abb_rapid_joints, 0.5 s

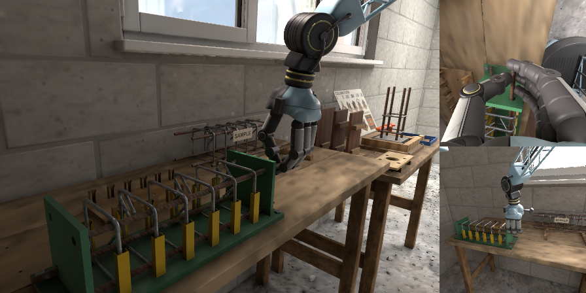R joints 90 87 46 127 51 -49 59, 419 -279 111, 17 -3 -98, -98 12 -18, 3, tips 0 -12 174, 30 -3 172, 0 14 179, -30 14 178. Torso joints 826. Camera 132 344 318, 58 -78 -25, -80 -60 2
MoveAbsJ [90.5,87.2,46.0,127.3,51.2,-49.0,58.7], vmax, fine, tool0;
g_MoveTo 2.9;
Set_thumb [0.0,-12.5,173.6];
Set_index [30.3,-3.1,172.4];
Set_middle [0.0,13.8,178.7];
Set_ring [-30.3,13.8,178.0];
Set_torso [825.5];

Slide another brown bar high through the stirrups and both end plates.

MoveAbsJ [90.1,88.0,46.0,127.1,51.0,-49.2,59.6], vmax, fine, tool0;
g_MoveTo 0.0;
Set_thumb [0.0,-13.5,173.5];
Set_index [30.3,-2.4,172.6];
Set_middle [0.0,13.9,179.7];
Set_ring [-30.3,14.8,178.0];
